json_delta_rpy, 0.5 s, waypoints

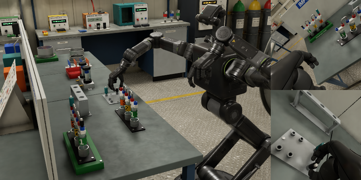R 489 -361 44, 0 0 -100, 100 0 0, 22, tips 15 26 124, 24 64 125, 6 64 125, -10 41 66, -21 39 59. L 308 273 257, 0 0 -100, -100 0 0, 56, tips 15 -11 125, 24 -82 125, 7 -82 125, -10 -40 66, -21 -39 60. Base. Camera 1013 1321 706, -34 -87 -36, -93 37 -3

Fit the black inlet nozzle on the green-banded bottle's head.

{"right": {"position": {"x": -0.4, "y": 0.0, "z": -3.7}, "rotation": {"roll": -0.1, "pitch": -0.1, "yaw": 0.0}, "grip": 0.08, "thumb": {"thumb_x": -0.4, "thumb_y": 6.6, "thumb_z": 0.0}, "index": {"index_x": 0.1, "index_y": -9.4, "index_z": 0.1}, "middle": {"middle_x": 0.0, "middle_y": -9.5, "middle_z": 0.1}, "ring": {"ring_x": 0.0, "ring_y": 0.1, "ring_z": -0.4}, "little": {"little_x": -0.2, "little_y": 0.4, "little_z": -0.4}}, "left": {"position": {"x": 0.1, "y": 0.1, "z": -0.3}, "rotation": {"roll": -0.1, "pitch": 0.1, "yaw": 0.0}, "grip": 0.59, "thumb": {"thumb_x": 0.1, "thumb_y": -0.1, "thumb_z": 0.0}, "index": {"index_x": 0.0, "index_y": -0.7, "index_z": -0.1}, "middle": {"middle_x": 0.0, "middle_y": -0.2, "middle_z": 0.0}, "ring": {"ring_x": 0.0, "ring_y": 0.0, "ring_z": -0.8}, "little": {"little_x": 0.3, "little_y": 0.1, "little_z": 0.0}}, "base": {"forward": 0.2, "left": -0.1, "turn_left": 0.0}}
